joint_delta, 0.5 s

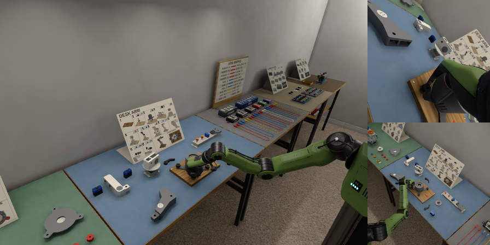R joints 40 27 77 -88 14, 623 -441 43, -11 -18 -98, 86 -50 0, 10, tips 14 30 124, 15 66 126, 7 44 69, -10 42 61. Torso joints 593. Base. Camera 962 414 826, -26 -85 -46, -96 26 6

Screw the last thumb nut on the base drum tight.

R500500501501501502t488499500i513498499m500500500r500500499 B500500500
